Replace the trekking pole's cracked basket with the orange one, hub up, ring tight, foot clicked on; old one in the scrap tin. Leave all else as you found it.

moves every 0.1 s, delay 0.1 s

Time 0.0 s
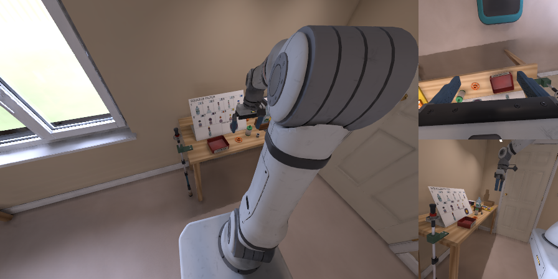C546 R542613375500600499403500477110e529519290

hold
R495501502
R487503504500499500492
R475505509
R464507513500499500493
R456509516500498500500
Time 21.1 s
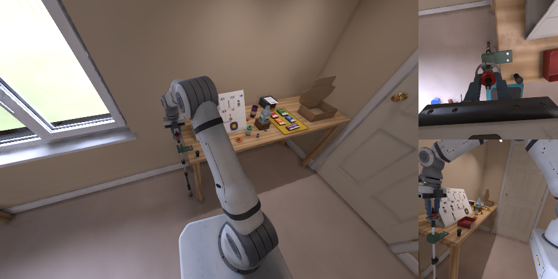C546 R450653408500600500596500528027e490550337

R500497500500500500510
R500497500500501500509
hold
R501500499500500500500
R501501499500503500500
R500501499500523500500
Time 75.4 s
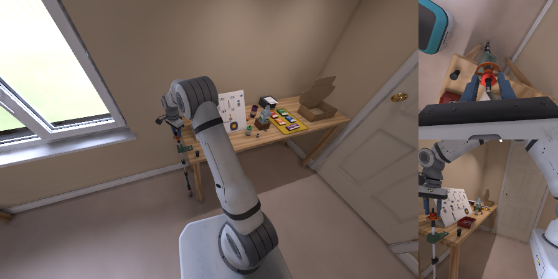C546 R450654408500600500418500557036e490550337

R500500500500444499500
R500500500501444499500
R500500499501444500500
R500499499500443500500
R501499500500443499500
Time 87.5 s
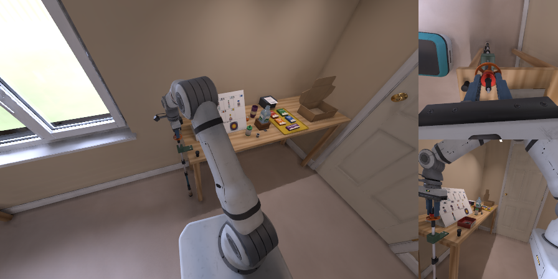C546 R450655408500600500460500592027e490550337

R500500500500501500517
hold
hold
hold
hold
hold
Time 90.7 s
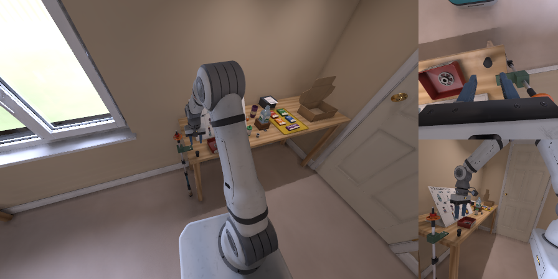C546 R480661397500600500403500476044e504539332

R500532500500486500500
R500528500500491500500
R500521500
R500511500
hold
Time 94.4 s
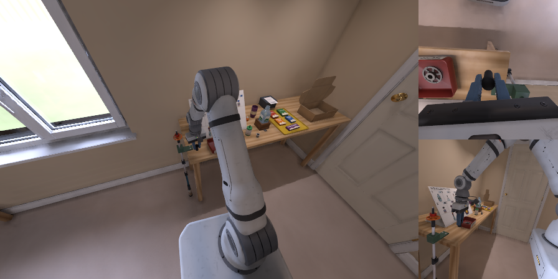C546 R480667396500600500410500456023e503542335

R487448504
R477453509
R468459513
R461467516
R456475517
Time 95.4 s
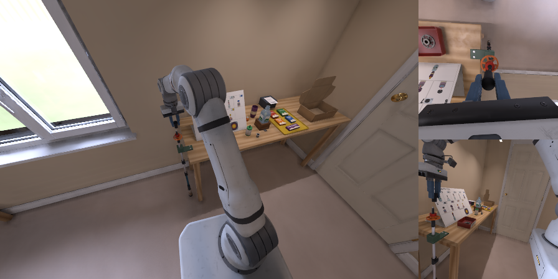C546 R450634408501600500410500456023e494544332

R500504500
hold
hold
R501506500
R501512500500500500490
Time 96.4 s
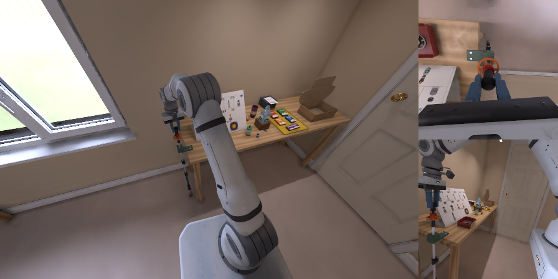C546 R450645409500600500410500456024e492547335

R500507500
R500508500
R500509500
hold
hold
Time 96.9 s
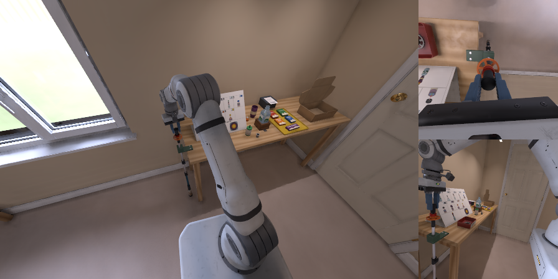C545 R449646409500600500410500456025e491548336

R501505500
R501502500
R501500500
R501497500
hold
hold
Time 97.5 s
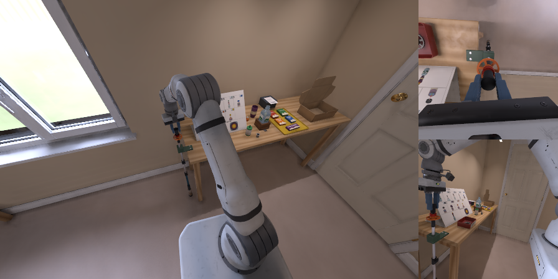C546 R450646408500600500410500456025e491547335

R501498500
R501499500500500500525
hold
hold
R500500500
hold
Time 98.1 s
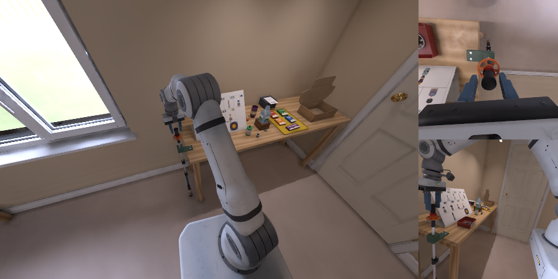C546 R450646409500600500410500456046e491547335

hold
R500498500500500500506
R500492500
R500483500500500500514
R501471498
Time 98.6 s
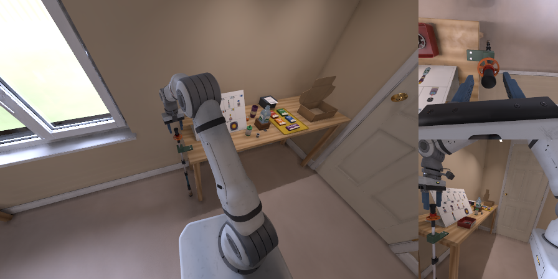C546 R450644409500600500410500456061e492547335

R502462496500500500524
R507458488
R512460479500500500525
R516468472
R517476471500500500513
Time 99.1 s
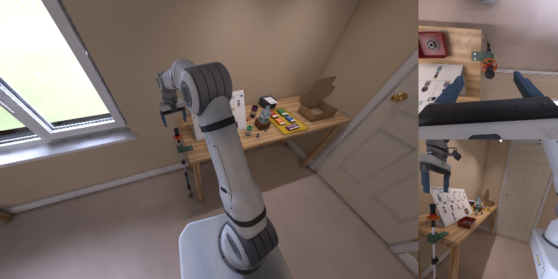C546 R453624402500600501410500456102e496538326

R513484477
R509490485
R504496493
R502499498
hold
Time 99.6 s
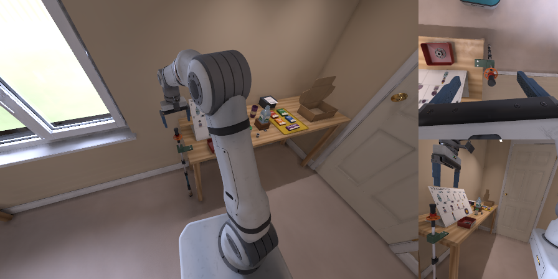C546 R458618393500600501410500456110e502531316

hold
hold
hold
hold
hold
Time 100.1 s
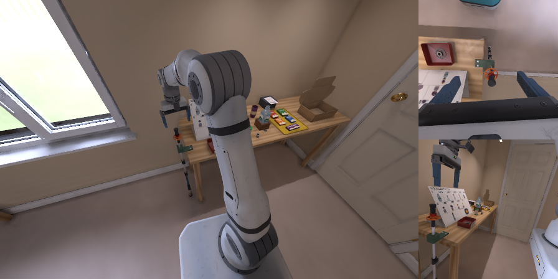C546 R459618394500600500410500456110e502531316

hold
hold
hold
hold
hold
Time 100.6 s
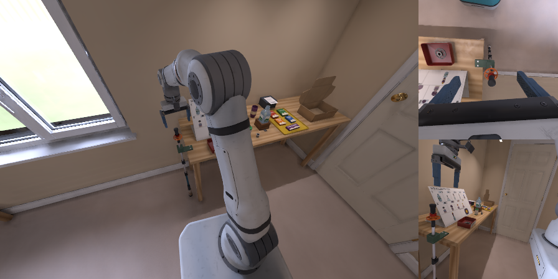C546 R459618394500600500410500456110e502531316

done
